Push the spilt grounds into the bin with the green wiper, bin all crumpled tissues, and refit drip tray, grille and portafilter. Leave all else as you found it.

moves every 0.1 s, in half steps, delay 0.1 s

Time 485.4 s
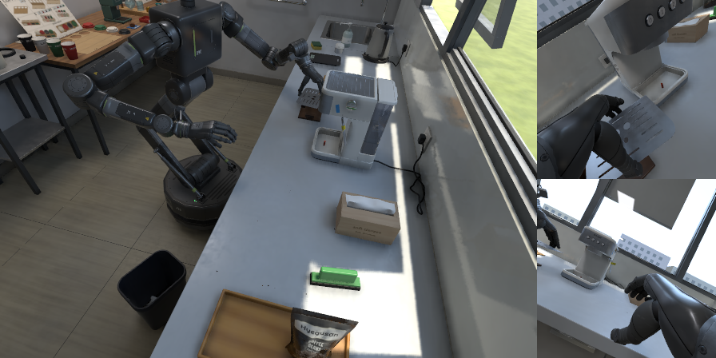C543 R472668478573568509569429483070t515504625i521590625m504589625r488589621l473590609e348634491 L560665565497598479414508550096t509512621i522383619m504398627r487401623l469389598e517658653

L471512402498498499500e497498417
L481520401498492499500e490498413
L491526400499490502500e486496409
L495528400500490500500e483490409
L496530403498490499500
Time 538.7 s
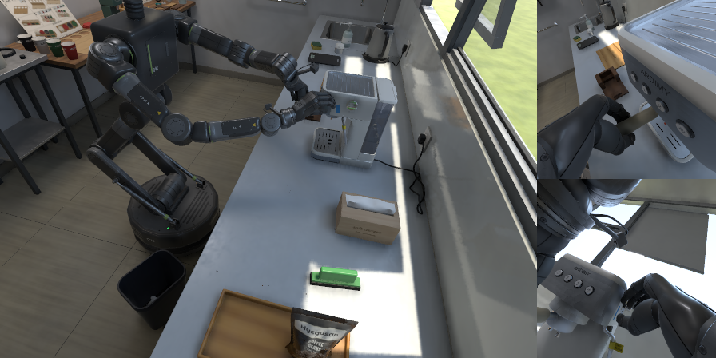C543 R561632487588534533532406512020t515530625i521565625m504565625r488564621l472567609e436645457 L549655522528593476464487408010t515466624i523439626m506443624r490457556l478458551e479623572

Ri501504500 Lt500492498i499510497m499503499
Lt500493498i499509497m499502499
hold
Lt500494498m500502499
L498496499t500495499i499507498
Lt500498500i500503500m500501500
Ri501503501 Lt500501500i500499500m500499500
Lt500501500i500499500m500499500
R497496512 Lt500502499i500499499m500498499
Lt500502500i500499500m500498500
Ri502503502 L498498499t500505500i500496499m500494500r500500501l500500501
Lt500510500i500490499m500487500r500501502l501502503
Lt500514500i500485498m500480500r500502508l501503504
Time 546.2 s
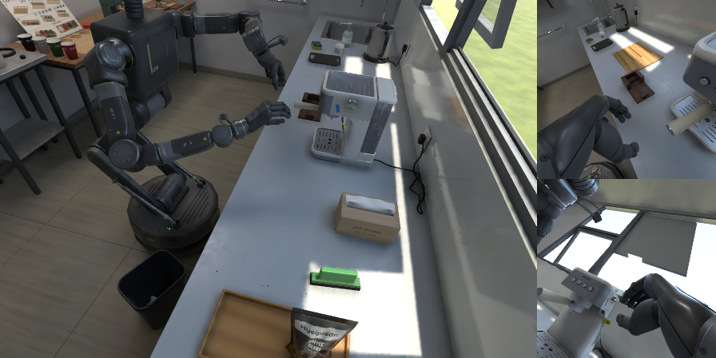C543 R523636474588534534531406512020t515530625i522565626m504565625r488564621l472567609e400658436 L521640540528593476464487408045t514483624i524423625m506423625r490460567l479461560e486601604

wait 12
B495500493
B484501477
B472502459
B464503446
B459504439
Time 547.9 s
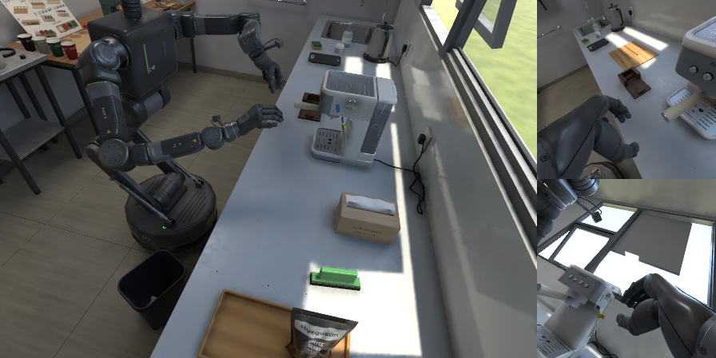C543 R508636465590534526532406509020t515530625i522565626m504565625r488564621l472567609e377658438 L513640531526593473456487411045t514483624i524423625m506423625r490460567l479461560e481600597

L498498503 B459504439
B465503447
B474502460
B486501479
B493500489
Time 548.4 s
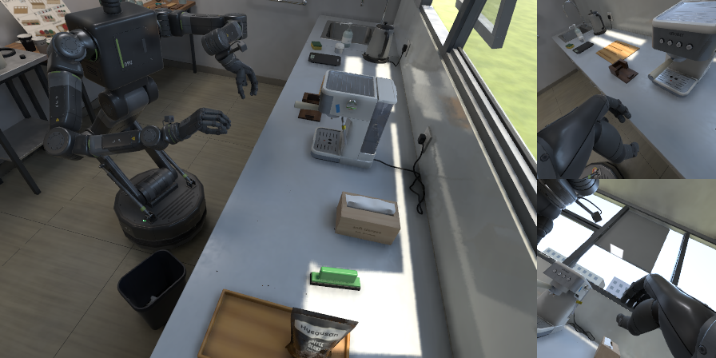C543 R471636451594533508533406503020t515530625i522565626m504565625r488564621l472567609e343658448 L488639515521593469440487421045t514483624i524423625m506423625r490460567l479461560e473601586

B489497483
B478494465
B467493449
B460492440
B458492439
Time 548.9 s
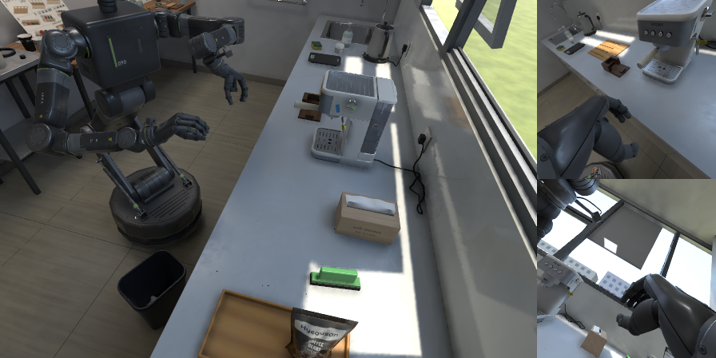C543 R448636441594534496534406499020t515530625i522565626m504565625r488564621l472567609e313658456 L472640503516593466430487429045t514483624i524423625m506423625r490460567l479461560e463600574

B462492444
B471494457
B483496473
hold
hold
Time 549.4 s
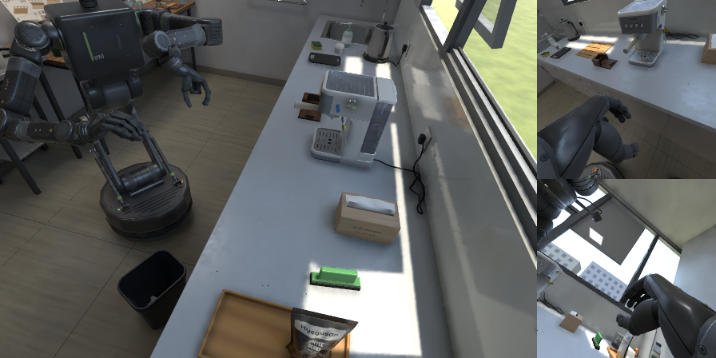C543 R410636436592533481533406494020t515530625i522565626m504565625r488564621l472567609e287658468 L445639492511593464420487442045t514483624i524423625m506423625r490460567l479461560e450601565

hold
hold
hold
hold
hold
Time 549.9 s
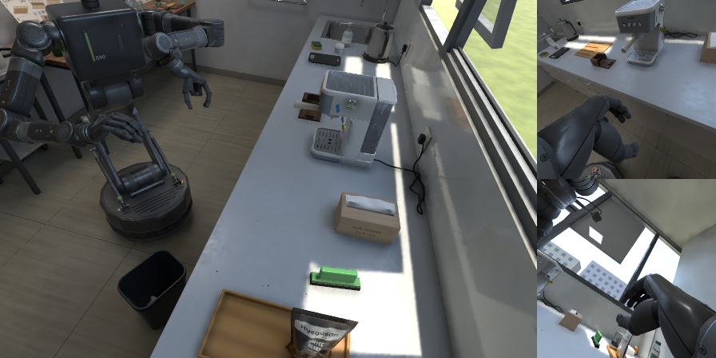C543 R412636435592534481533406494020t515530625i522565626m504565625r488564621l472567609e288658468 L446640492511593464420487441045t514483624i524423625m506423625r490460567l479461560e451600565

hold
hold
hold
hold
R493510505501500503500t500498500i499501500m500501500r500501500l500501500 L501500503
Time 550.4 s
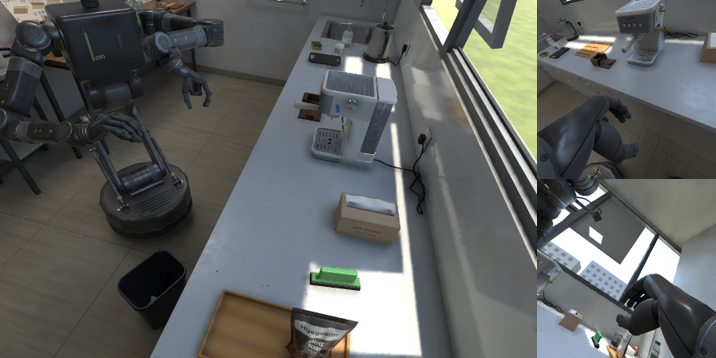C543 R412636435592534481533406494020t515530625i522565626m504565625r488564621l472567609e288658468 L446640492511593464420487441045t514483624i524423625m506423625r490460567l479461560e451601565

R487528506t500493500i499506500m500506500r500507500l500506500 L502504501501502498500e501492503
R479550509503502506500t500488500i500512500m500512500r500511500l500512500 L504508500500504496500e501492503
R472568509507502508500t500484500i500516500m500515500r500515500l500515500 L505510499500504496500
R466582511506502510500t500482500i500518500m500516500r500517500l500518499 L508516498500504496500
R463590511505504512500t500485500i500514500m500514500r500514500l501511499 L509524496501506494500
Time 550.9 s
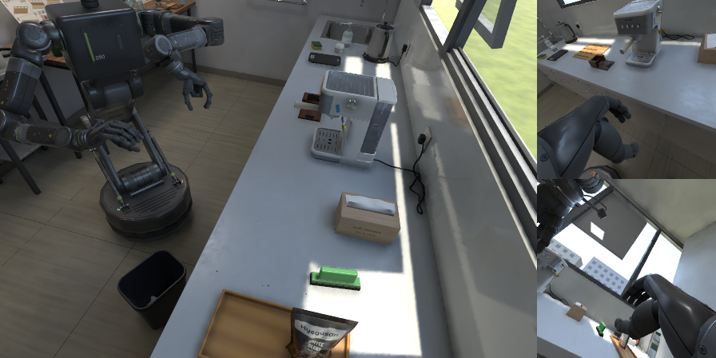C543 R407649436590539482538408490046t515517625i521578626m504578625r488577622l472581610e281662473 L448642491512593464418489443045t514483624i524423625m506423625r490460567l479461560e451600565

R463590511505504512500r500510500 L512528495502508492500
R465590512507502511500l501501500 L513530494503508490500
R465590512507502511500 L515532495503508490500
R463588511506502510500 L516534493502510489500
R462590513505502512500l500502500 L517536494502510489500
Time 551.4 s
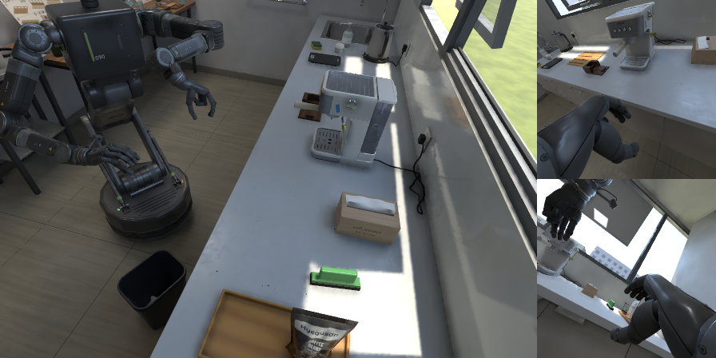C543 R396675439585550482547413483070t515504625i521589626m504589625r488590622l473590609e273668482 L451651489517592466414498450045t514483624i524423625m506423625r490460567l479461560e451604564

R463590511506504513500 L517534494501510491500e500508500
R464590510507506516500 L518534492499510490500
R464586507506510517500 L518534492499510490500
R461586503507516520500 L519534495501510491500
R461586500508518523500 L520532493499512490500
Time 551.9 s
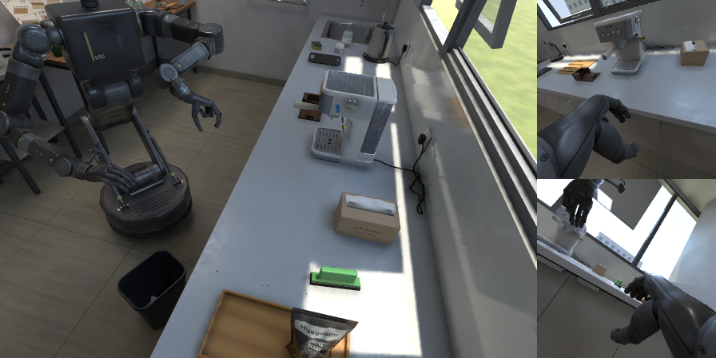C543 R386701441576562480557422475070t515504625i521589626m504589625r488590622l473590609e268672490 L457661486522591464409506458045t514483624i524423625m506423625r490460567l479461560e451608564

R462588499508520526500 L520532493498512492500
R462586499508522526500 L519530495497510494500
R460586498508522526500 L516524496497508494500
R460586498507522527500 L514520496499508495500
R463582497507520525500 L513518498499506495500
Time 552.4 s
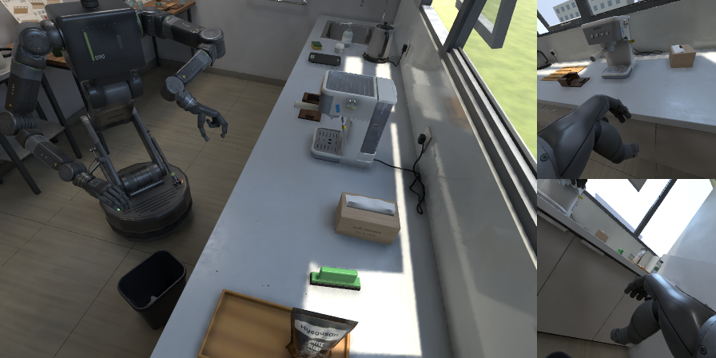C543 R374726440554580473567440457070t515504625i521589626m504589625r488590622l473590609e269678501 L462669484525588461406512467045t514483624i524423625m506423625r490460567l479461560e451612566

R469574498506518522500 L510512499498504496500
R476556498504514516500 L507508500e502498504
R484534500503510511500 L504506500498502499500
R493514500
hold
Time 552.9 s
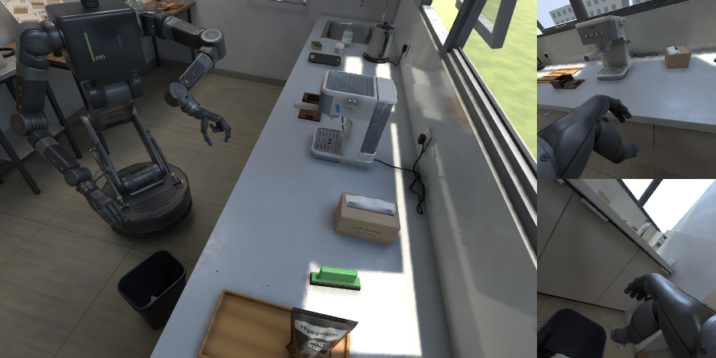C543 R367743439537588471569453445070t515504625i521589626m504589625r488590622l473590609e273682506 L464673483526587459406514470045t514483624i524423625m506423625r490460567l479461560e452613566

hold
hold
hold
hold
R500498500
hold
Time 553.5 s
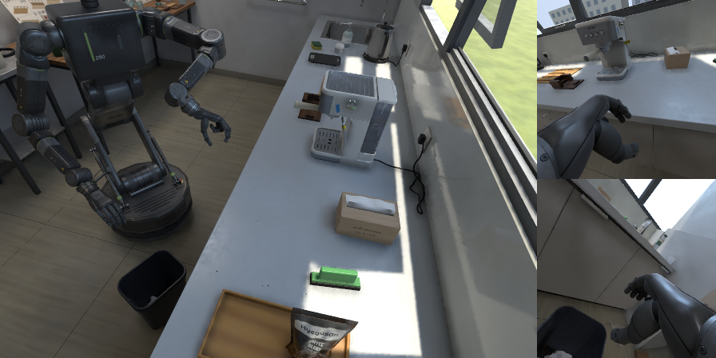C543 R367743439537588471569453445070t515504625i521589626m504589625r488590622l473590609e273682506 L464673483526587459406514470045t514483624i524423625m506423625r490460567l479461560e452613566

hold
hold
hold
L499498502
R499504502 L499506502e501526503
R499516502e498516499 L499516502e504558509
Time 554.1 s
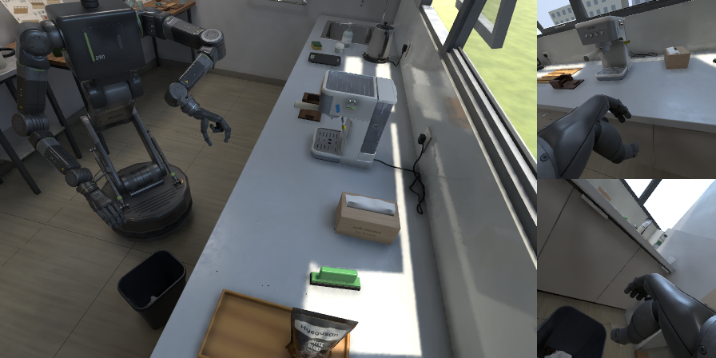C543 R367743439537588471569453445070t515504625i521589626m504589625r488590622l473590609e273682506 L464673483526587459406514470045t514483624i524423625m506423625r490460567l479461560e452615566

R499528502e498528499 L501530503e506576510
R499534502e498538499 L502538501e507584508
R499542502502500501500e501544503 L502544501500500500500e505588507
R499552502e505546503 L501552503e503594506
R499548502e503546502 L499548502e502586504
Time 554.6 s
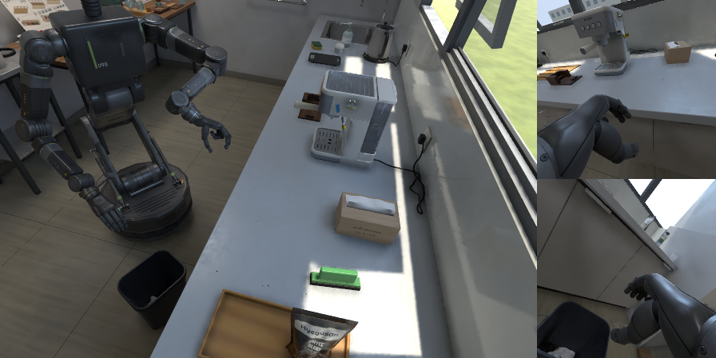C543 R366754439537589472569454445070t515504625i521589626m504589625r488590622l473590609e274692506 L464684483526588459406514470045t514483624i524423625m506423625r490460567l479461560e453638569

R499544502e502546501 L499546502500500500500e503580502
R499540502e500544500 L499542502e504576500
R499538502e498544499 L499540502e504570500
R499538502e498542499 L500538500500500500500e505568499
R499538502e497544501 L500538500e505568499
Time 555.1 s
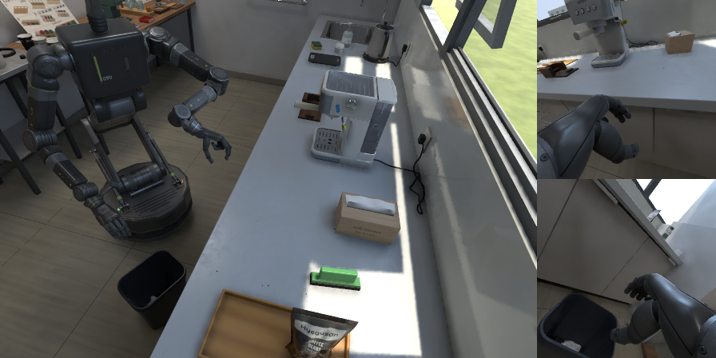C543 R366766439537589472569454445070t515504625i521589626m504589625r488590622l473590609e273704506 L464697483525588460406514470045t514483624i524423625m506423625r490460567l479461560e454659569

R499538502e499544502 L499540502e505570499
R499538502e497544501 L501538503e505570499
R499540502499500502500e498544499 L499540502e504572498
R499536502e498544499 L499538502e505570496
R502538501e498544499 L499538502e503572495
